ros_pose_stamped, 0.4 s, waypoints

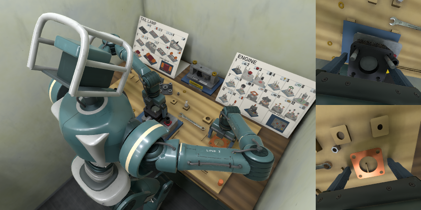R 416 -317 35, -12 0 -99, 2 -100 -1, 100. L 310 9 145, 1 0 -100, 0 -100 0, 110. Base. Camera -129 -464 947, 45 46 -77, 66 -75 -7
right_pose: {position: {x: 0.4162, y: -0.3173, z: 0.0354}, orientation: {x: -0.998, y: -0.011, z: 0.060, w: 0.003}}
right_gripper: {position: 0.0998}
left_pose: {position: {x: 0.3098, y: 0.0086, z: 0.1448}, orientation: {x: 1.000, y: -0.002, z: 0.004, w: 0.000}}
left_gripper: {position: 0.1096}
base: {forward: 0.0000, left: 0.0000, turn_left: 0.000}

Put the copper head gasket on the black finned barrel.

right_pose: {position: {x: 0.4159, y: -0.3171, z: 0.0306}, orientation: {x: -0.998, y: -0.011, z: 0.059, w: 0.003}}
left_pose: {position: {x: 0.3128, y: 0.0101, z: 0.1995}, orientation: {x: 1.000, y: 0.025, z: 0.000, w: 0.001}}
base: {forward: -0.0002, left: 0.0000, turn_left: 0.000}
